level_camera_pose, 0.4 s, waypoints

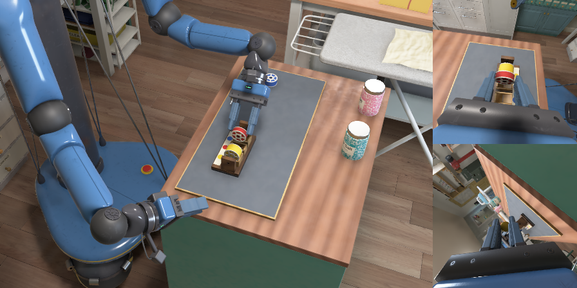R -42 952 690, 80 36 49, -50 85 19, 20. L 63 963 951, -25 67 -69, -92 6 39, 42. Base. Camera 1069, 0 73 68, 100 0 0
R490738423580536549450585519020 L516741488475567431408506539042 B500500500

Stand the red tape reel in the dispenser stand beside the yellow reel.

R490738423580536549450585519000 L515745489472562427407500536040
